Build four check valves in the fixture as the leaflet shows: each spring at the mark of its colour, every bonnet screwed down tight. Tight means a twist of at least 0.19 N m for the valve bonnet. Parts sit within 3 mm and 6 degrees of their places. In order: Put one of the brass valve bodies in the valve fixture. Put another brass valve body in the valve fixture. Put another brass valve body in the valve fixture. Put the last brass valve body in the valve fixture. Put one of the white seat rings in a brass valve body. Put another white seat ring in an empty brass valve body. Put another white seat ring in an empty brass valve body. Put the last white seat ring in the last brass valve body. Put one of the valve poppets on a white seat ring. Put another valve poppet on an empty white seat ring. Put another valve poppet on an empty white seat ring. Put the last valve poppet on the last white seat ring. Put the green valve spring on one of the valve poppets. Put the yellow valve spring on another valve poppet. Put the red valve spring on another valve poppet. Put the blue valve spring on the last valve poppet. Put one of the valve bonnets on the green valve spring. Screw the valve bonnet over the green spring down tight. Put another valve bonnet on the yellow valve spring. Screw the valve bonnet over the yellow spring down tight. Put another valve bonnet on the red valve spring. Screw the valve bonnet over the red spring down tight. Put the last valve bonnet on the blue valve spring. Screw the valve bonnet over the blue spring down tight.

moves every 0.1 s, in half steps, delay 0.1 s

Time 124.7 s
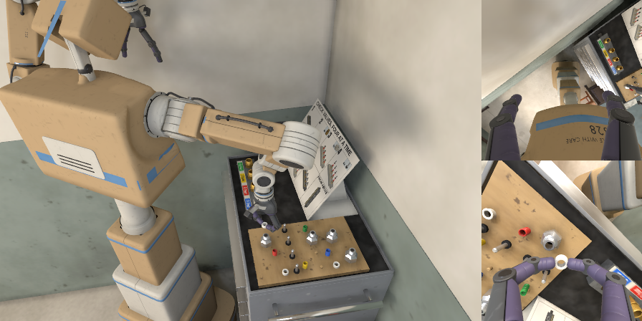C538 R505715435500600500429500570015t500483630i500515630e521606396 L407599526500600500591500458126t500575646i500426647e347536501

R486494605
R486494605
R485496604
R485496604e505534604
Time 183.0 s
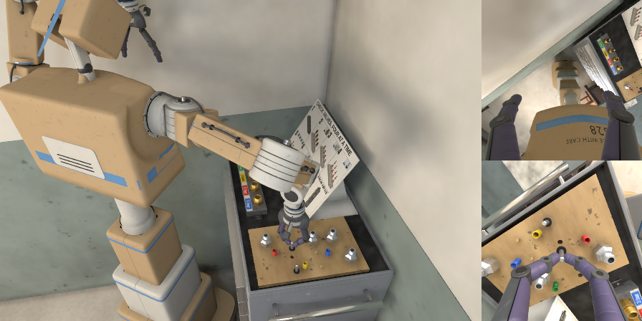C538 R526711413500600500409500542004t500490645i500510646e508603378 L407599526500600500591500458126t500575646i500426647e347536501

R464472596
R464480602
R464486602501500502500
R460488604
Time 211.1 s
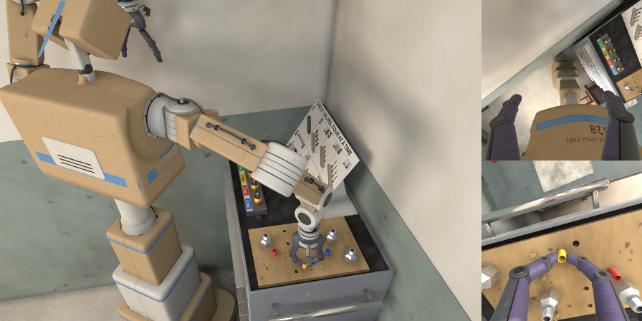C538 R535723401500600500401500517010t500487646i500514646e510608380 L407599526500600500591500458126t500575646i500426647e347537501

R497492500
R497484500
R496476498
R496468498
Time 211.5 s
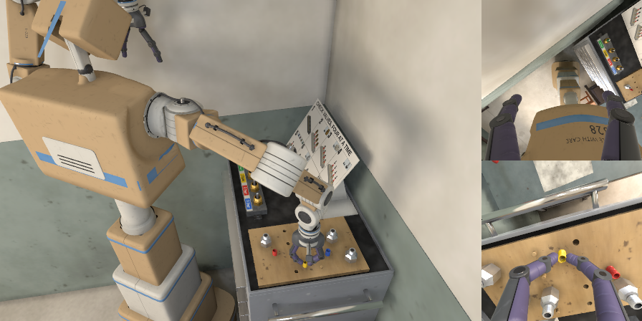C538 R535721401500600500401500517010t500487646i500514646e510607379 L407599526500600500591500458126t500575646i500426647e347537501

R497464500e485492484
R497472500
hold
hold
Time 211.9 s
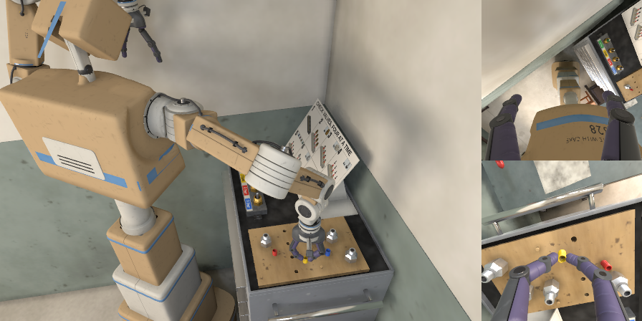C538 R535716401500600500401500517010t500487646i500514646e507605376 L407599526500600500591500458126t500575646i500426647e347537501

hold
R494480509
R488462521
R479456548
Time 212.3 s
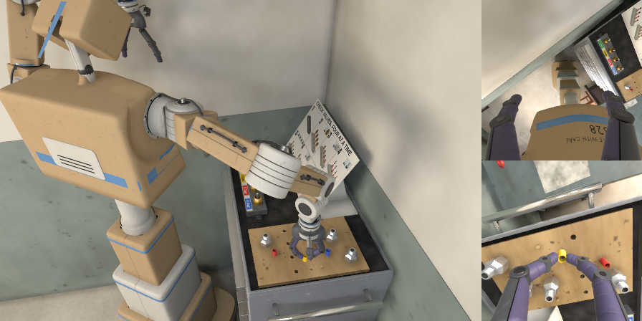C538 R535714402500600500401500517010t500487646i500514646e506605376 L407599526500600500591500458126t500575646i500426647e347537501

R471458574
R466466592
R463474597
R462480600
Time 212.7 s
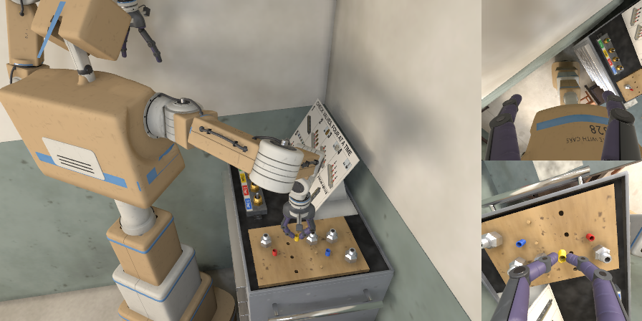C538 R529706418501600500401501517010t500487646i500514646e508604378 L407599526500600500591500458126t500575646i500426647e347537501

R463484597
R461486601
R461488599
R461490601
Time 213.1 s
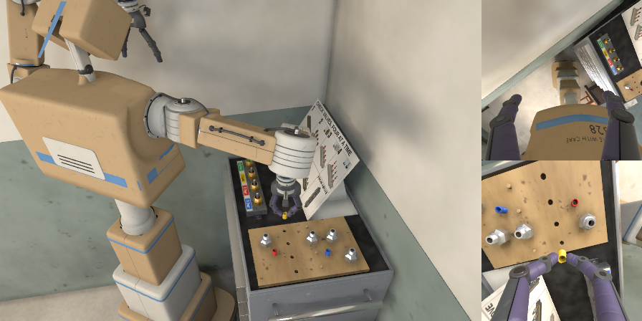C538 R522704438500600500401500517010t500487646i500514646e518606390 L407599526500600500591500458126t500575646i500426647e347537501

R461492601
R462494600
R462494603e528508614
R461494599
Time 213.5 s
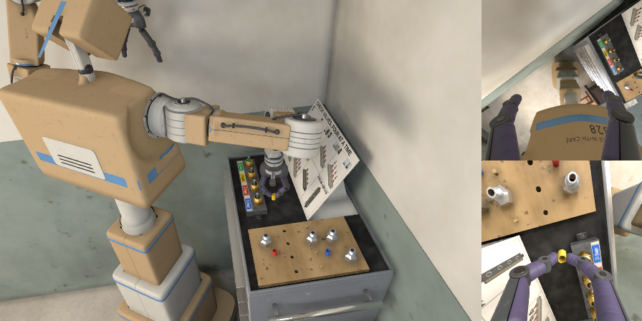C538 R514703459500600500401500517010t500487646i500514646e526610411 L407599527500600500591500458126t500575646i500426647e347537501

R462494600
R460498600
R460498600
R461498601e481494609
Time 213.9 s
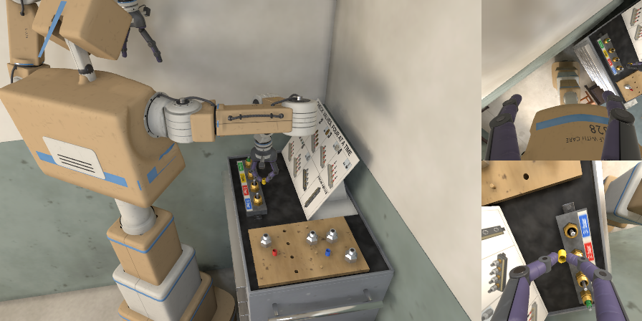C538 R507703480500600500401500517010t500487646i500514646e528611435 L407599527500600500591500458126t500575646i500426647e347537501

R461500599e473488607
R465502591
R468504578
R475504561
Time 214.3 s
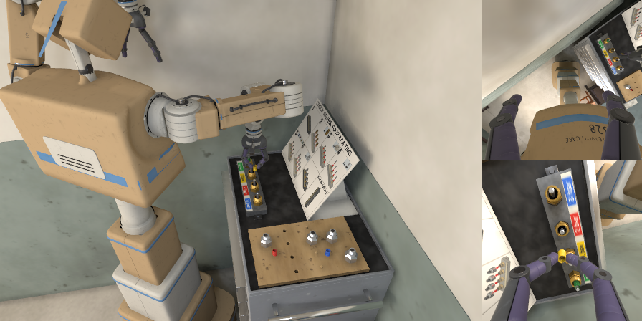C538 R499704500500600499401500517010t500487646i500514646e523610457 L407599527500600500591500458126t500575646i500426647e347537501

R483508540
R488510521
R495508506
R497504500
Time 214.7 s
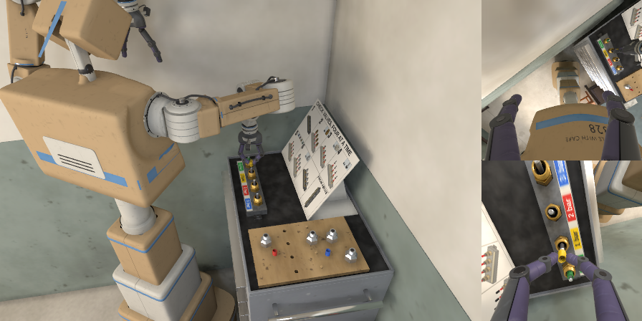C538 R497706508500600500401500517010t500487646i500514646e518612466 L407599526500600500591500458126t500575646i500426647e347537500

hold
hold
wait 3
R498496497
R496496495
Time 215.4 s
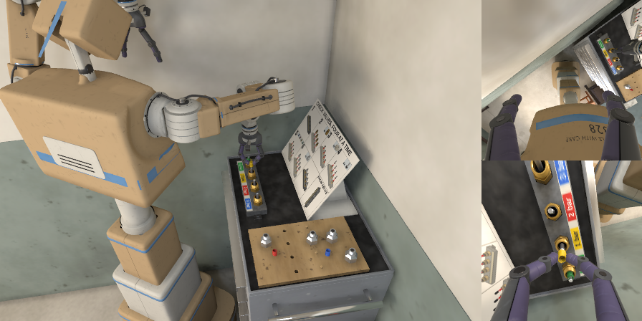C538 R497707508500600500401500517010t500487646i500514646e518613466 L407599527500600500591500458126t500575646i500426647e347537500

hold
hold
hold
R496502501
R496506501
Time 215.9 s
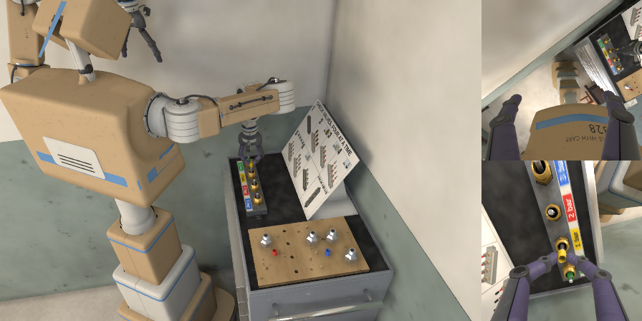C538 R497706508500600500401500517010t500487646i500514646e518613465 L407599526500600500591500458126t500575646i500426647e347537500

R496510501
R496512498
R496520498
R499524498
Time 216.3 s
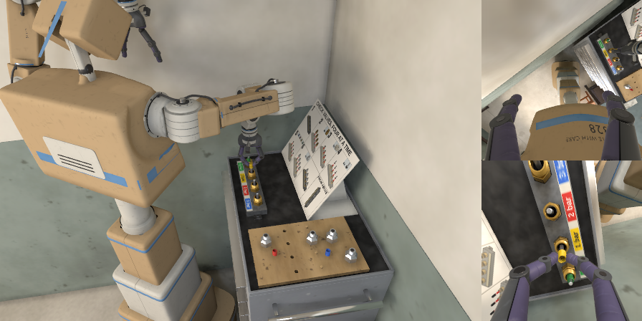C538 R496709508500600500401500517010t500487646i500514646e517614466 L407599527500600500591500458126t500575646i500426647e347537500

R499526498
R496522498t500506498i500491497
Rt500502499i500497499
Rt500499500i500501500
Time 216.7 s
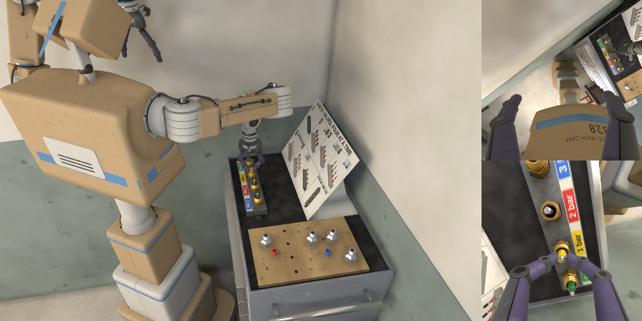C538 R497715508500600500401500517010t500487646i500514646e516618467 L407599526500600500591500458126t500575646i500426647e347537500

Rt500497500i500503500
Rt500495500i500505500
Rt500492500i500508500
Ri500505500
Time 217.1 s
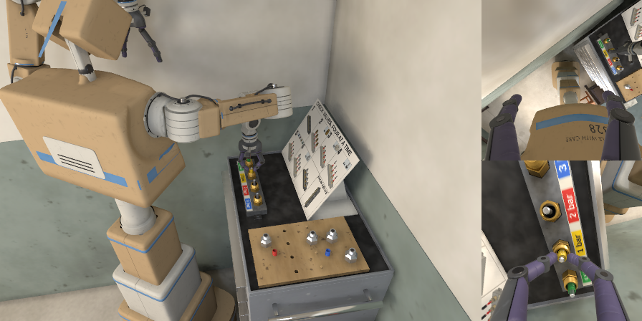C538 R496715508500600500401500517016t500484646i500516646e516618467 L407599526500600500591500458126t500575646i500426647e347537500

Rt500496500
R497492500t500499500
R498472497
R499454488
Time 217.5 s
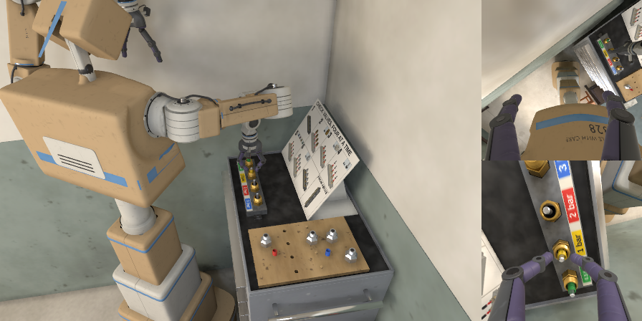C538 R496715508500600500401500517027t500478646i500521647e516618467 L407599526500600500591500458126t500575646i500426647e347537500

R504458452500498500500
R510474413
R515486389500498500500
R516490384498496501500e532486406
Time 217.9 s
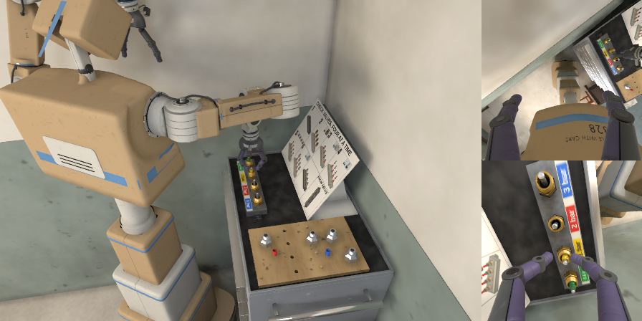C538 R498708499500600501401500516027t500478646i500521647e522614458 L407599527500600500591500458126t500575646i500426647e347537500

R516494384
R514496388498496501500
R513498383
R514498382499498498500
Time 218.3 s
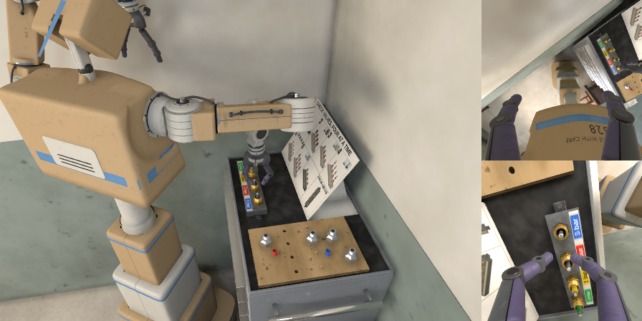C538 R502707476500600501401500514027t500478646i500521647e528612437 L407599526500600500591500458126t500575646i500426647e347536501

R516500384499498498500
R516502384500496500500
R516502384
R516504384500496500500
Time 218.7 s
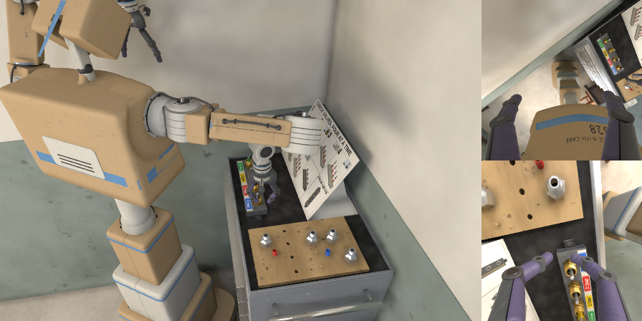C538 R506707451500600501401500512027t500478646i500521646e526610410 L407599526500600500591500458126t500575646i500426647e347536501

R515508386e440480383
R515514386499496498500e433480393
R513520393e438484414
R510522410500498500500e449486438
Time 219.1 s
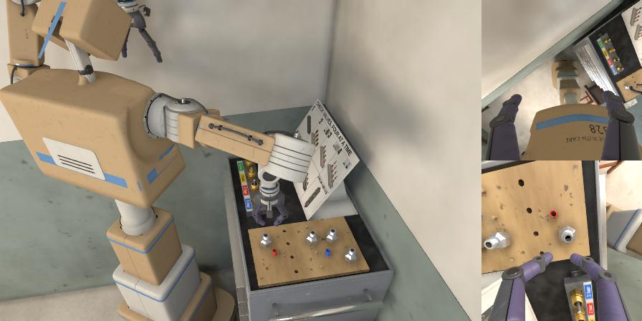C538 R510710428500600500400500510027t500478646i500521647e514606385 L407599526500600500591500458126t500575646i500426647e347537501

R507528435
R504526465
R501516484
hold
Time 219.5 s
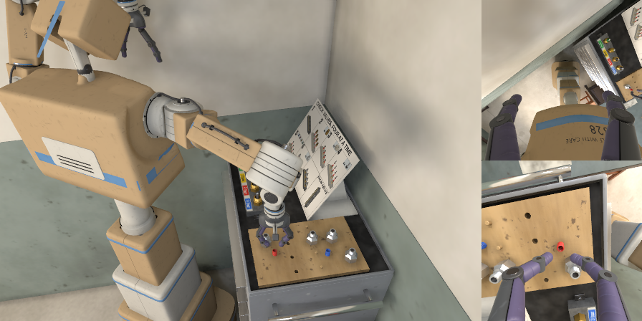C538 R512716414500600500400500509027t500478646i500521646e507605377 L407599526500600500591500458126t500575646i500426647e347537501

hold
hold
R496514498
R497528500
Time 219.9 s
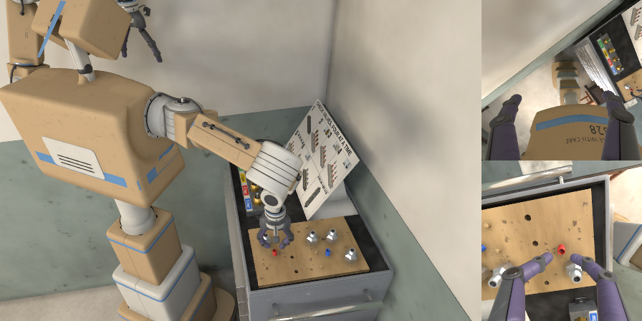C538 R512717413500600500400500509027t500478646i500521646e507605377 L407599526500600500591500458126t500575646i500426647e347536501

R500530500e527506527
R500522500e526500525
R496510498
R494502499
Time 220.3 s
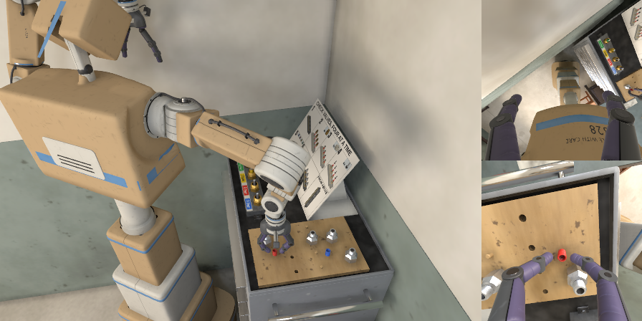C538 R513723413500600500400500509027t500478646i500521647e512606382 L407599527500600500591500458126t500575646i500426647e347537501

hold
Rt500505500i500495500
hold
Rt500505500
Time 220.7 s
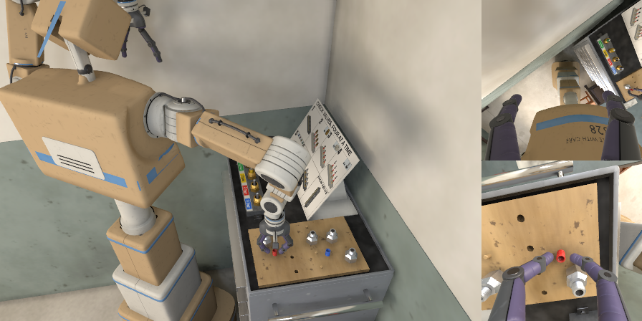C538 R512723413500600500400500509023t500480646i500520647e512606382 L407599526500600500591500458126t500575646i500426647e347537501

Rt500505500i500495500
Rt500505500i500495500
Rt500505500i500495500
Rt500501500i500499500
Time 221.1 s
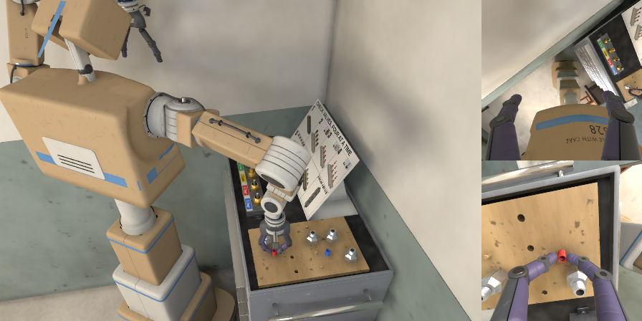C538 R512723413500600500400500509013t500485646i500515647e512606382 L407599526500600500591500458126t500575646i500426647e347537501

Rt500504498i500494497
Rt500507496i500489495
Rt500509496i500487494
Ri500488495
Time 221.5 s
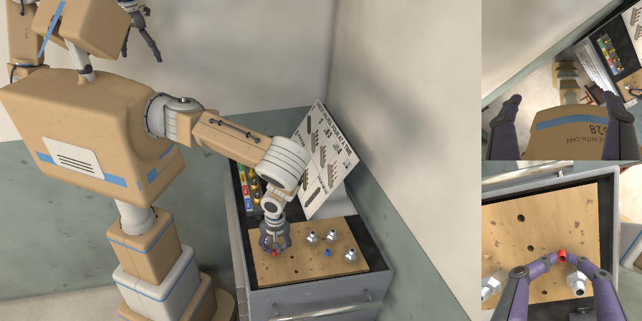C538 R512723413500600500400500509011t500486646i500514646e512606382 L407599526500600500591500458126t500575646i500426647e347537501

R499494498
R497492500
R497486500e501492502
R496478498e499486498
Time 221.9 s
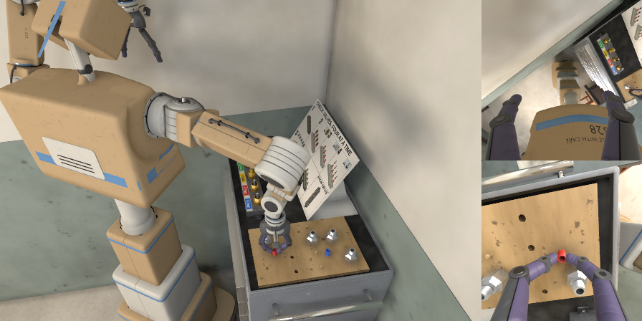C538 R512722413500600500400500509010t500487645i500513646e512606382 L407599526500600500591500458126t500575646i500426647e347537501

R496468498
R497462500
R497474500
hold
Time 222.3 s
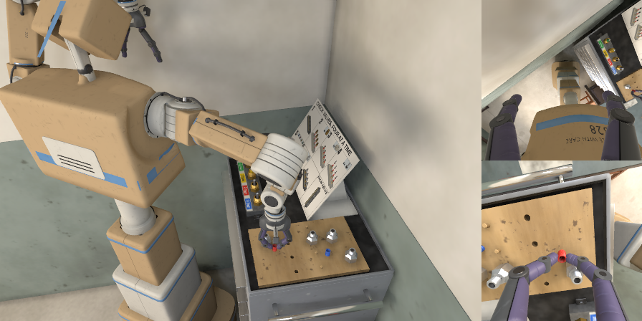C538 R512716413500600500400500509010t500487645i500513646e510602380 L407599526500600500591500458126t500575646i500426647e347537501

R497496500
hold
R497494500
R496478508
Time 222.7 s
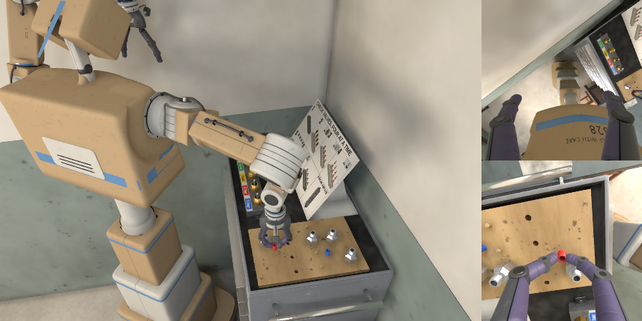C538 R512716413500600500400500509010t500487645i500513646e509602379 L407599526500600500591500458126t500575646i500426647e347537501

R494462519
R489454543
R484454569
R481462589
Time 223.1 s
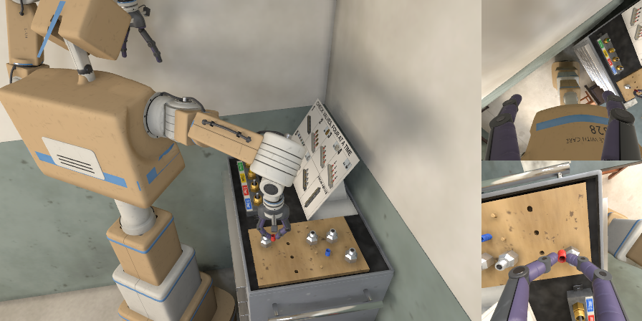C538 R511709420500600501400500509010t500487645i500513646e509600379 L407599526500600500591500458126t500575646i500426647e347537501

R481472599
R481482602
R480486604
R479488603
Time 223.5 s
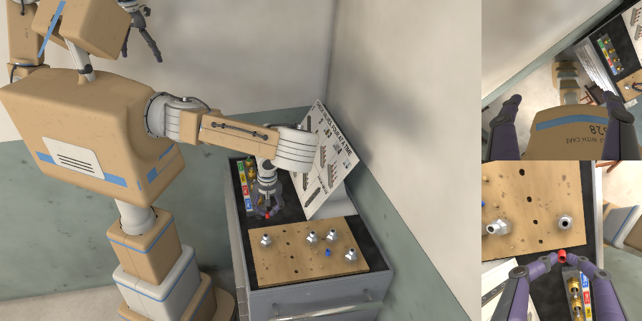C538 R508704440500600500400500509010t500487645i500513646e520606393 L407599527500600500591500458126t500575646i500426647e347537501

R478490601
R479492603
R479494603e517518617
R478498601e507508617
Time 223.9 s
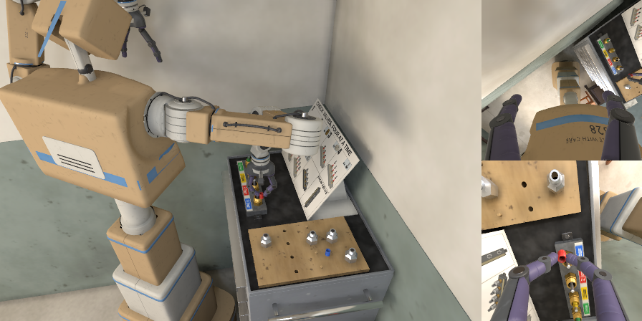C538 R504703461500600500400500509010t500487645i500513646e527612416 L407599526500600500591500458126t500575646i500426647e347536501

R478500598e501490612
R482502593e492488603
R485502581e488492584
R487506562
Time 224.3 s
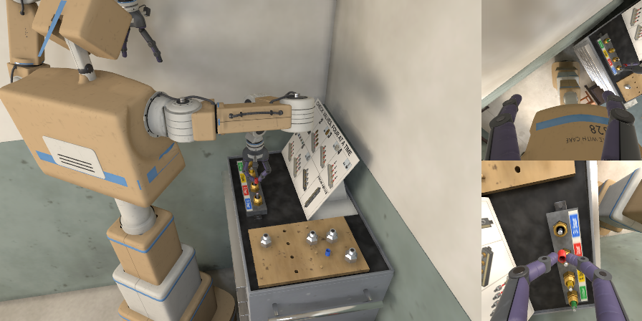C538 R501703479500600500400500509010t500487645i500513646e527612440 L407599527500600500591500458126t500575646i500426647e347536501

R489510543
R493510520
R495510506
hold
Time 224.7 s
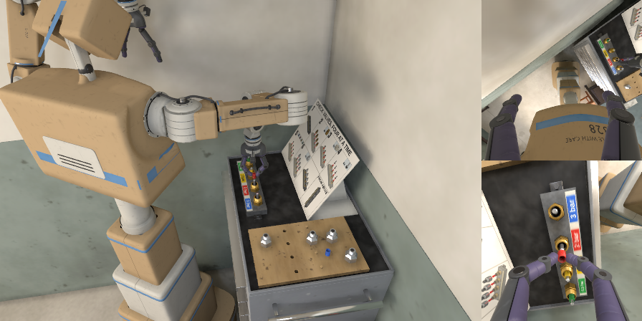C538 R499706489500600500400500509010t500487645i500513646e525613450 L407599527500600500591500458126t500575646i500426647e347537501

hold
hold
R496502498
R496506498
R496510498
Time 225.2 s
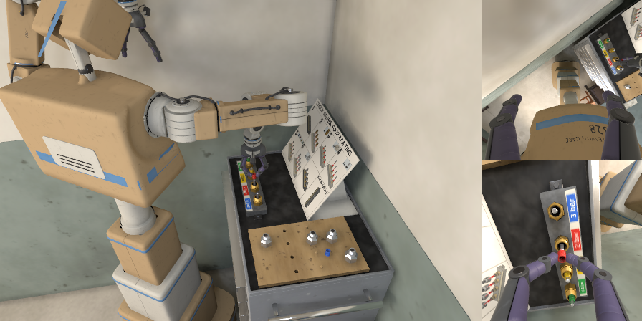C538 R499707489500600500400500509010t500487645i500513646e525614450 L407599526500600500591500458126t500575646i500426647e347537501

R499512498
R499518498
R496524498
R496526498
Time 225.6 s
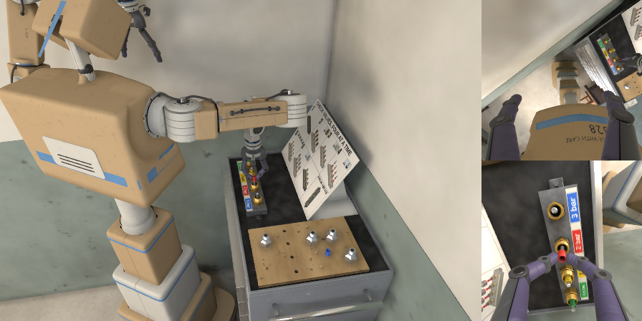C538 R499710489500600500400500509010t500487645i500513646e524615450 L407599526500600500591500458126t500575646i500426647e347537501

R497522500t500506498i500491497
R496512498t500502499i500497499
R496500498t500499500i500501500
Rt500497500i500503500
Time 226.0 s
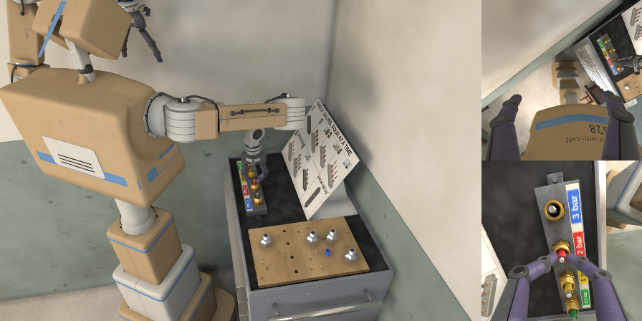C538 R499715489500600500400500509011t500486646i500514646e524618451 L407599527500600500591500458126t500575646i500426647e347537501

Rt500495500i500505500
Rt500492500i500507500
Rt500494500i500505500
Rt500497500
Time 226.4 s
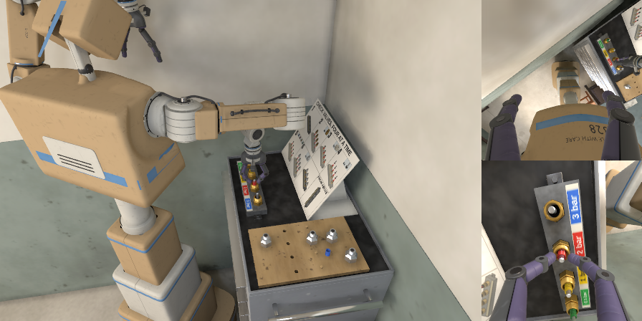C538 R499715489500600500400500509020t500481646i500518646e524618451 L407599526500600500591500458126t500575646i500426647e347537501

R499492498
R499472498500498500500
R504456489500496500500
R525458459500488500500
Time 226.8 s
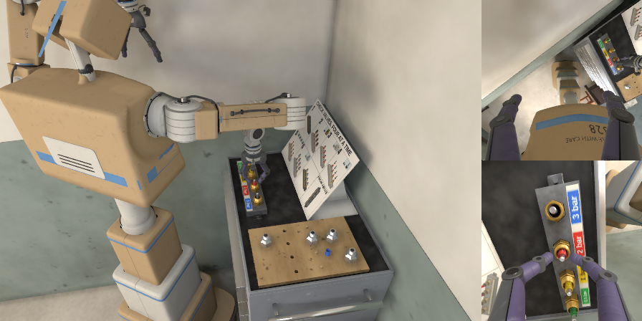C538 R499713489500600500400500508026t500478646i500521646e524617450 L407599527500600500591500458126t500575646i500426647e347537501

R546472428500480500500
R559484409500476500500
R563492403500476500500
R564494402499476498500
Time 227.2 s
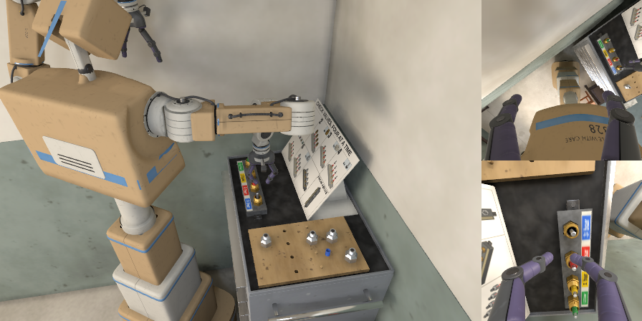C538 R508707477500600501400500496026t500478646i500521646e528613434 L407599526500600500591500458126t500575646i500426647e347537501

R563496403499476498500
R564496405499474498500
R564498405500474500500
R566500401499474498500
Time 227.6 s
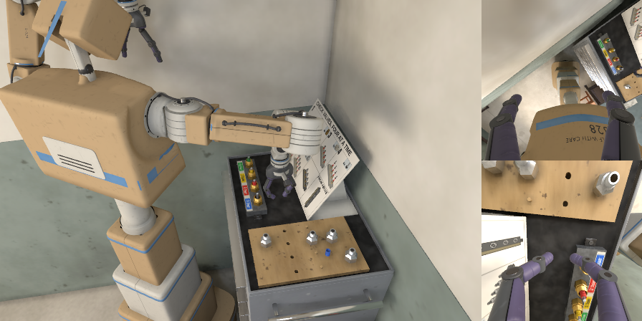C538 R522707458500600501402500479026t500478646i500521646e526610411 L407599526500600500591500458126t500575646i500426647e347537501

R564502402499476498500
R564502405499476498500
R564504405500476500500e475494454
R562508406500474500500e480500463 Le508504497
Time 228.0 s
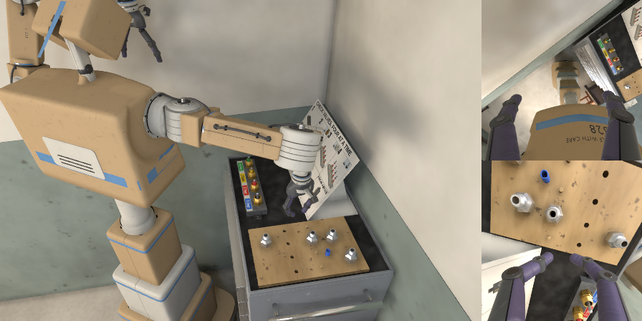C538 R536708437500600500407500462026t500478646i500521646e521607396 L407599526500600500591500458126t500575646i500426647e347537501

R561512407499474498500
R557516415500476497500
R548522424500480497500
R533526448
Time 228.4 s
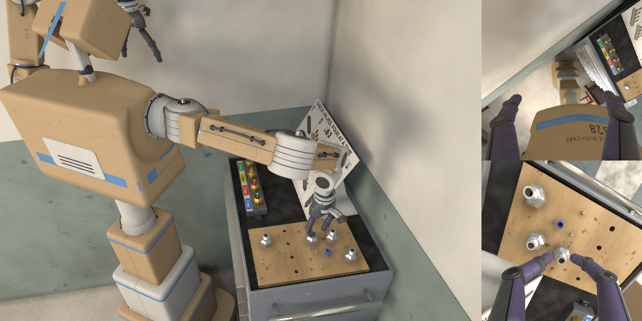C538 R549711419499600500416499446026t500478646i500521646e518607390 L407599526500600500591500458126t500575646i500426647e347537501

R519528468499496498500
R506516485
R499502496
hold
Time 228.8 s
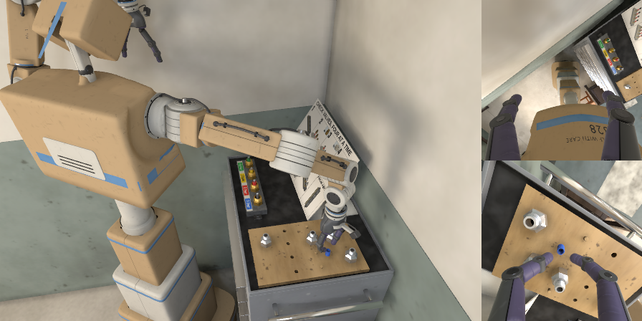C538 R555716411499600500418499442026t500478646i500521646e519608393 L407599527500600500591500458126t500575646i500426647e347537501

hold
hold
hold
R497498502
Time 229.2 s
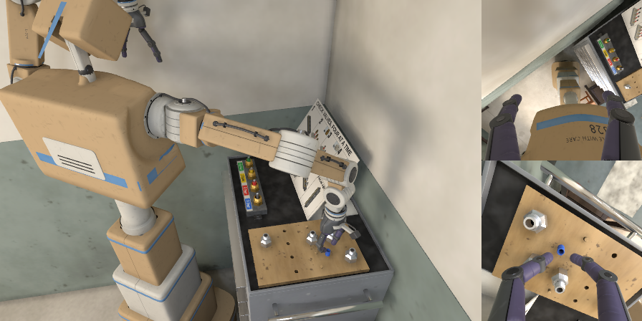C538 R555716411500600500418500442026t500478646i500521646e519608392 L407599526500600500591500458126t500575646i500426647e347537501

hold
hold
R497498500
R497512500
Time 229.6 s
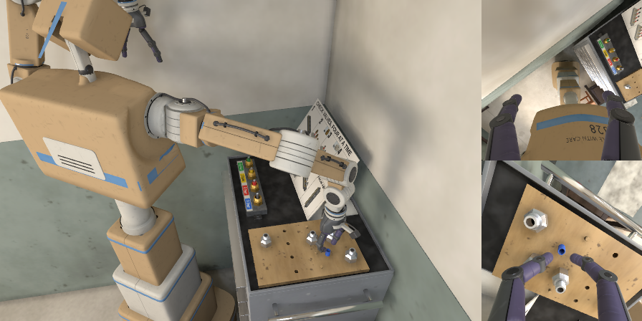C538 R555717412500600500418500442026t500478646i500521646e519608393 L407599526500600500591500458126t500575646i500426647e347537501

R496526498
R496528498
R497520500
R497510500
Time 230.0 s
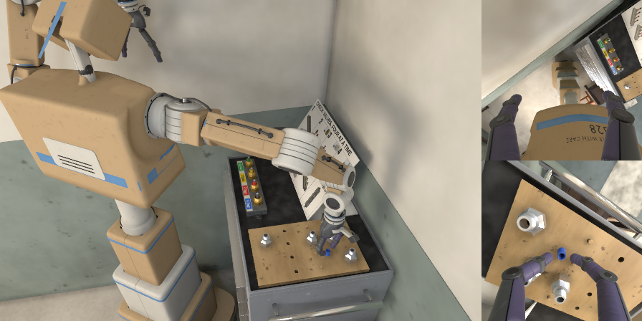C538 R555722412499600500418499442026t500478646i500521646e521609396 L407599526500600500591500458126t500575646i500426647e347537501

hold
hold
Rt500504500i500496500
hold
Rt500504500i500496500
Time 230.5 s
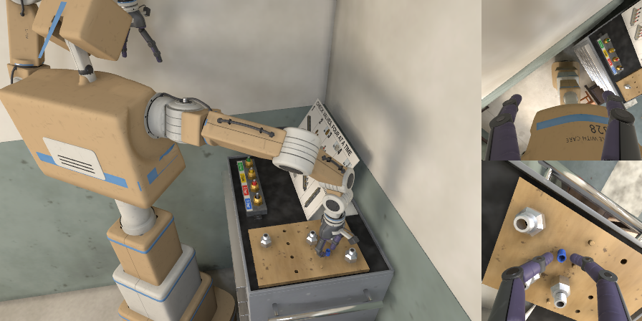C538 R555723412500600500418500442025t500479646i500521646e521610397 L407599526500600500591500458126t500575646i500426647e347537501

Rt500504500i500496500
Rt500504500i500496500
R496496498t500504500i500496500
Rt500504500i500496500
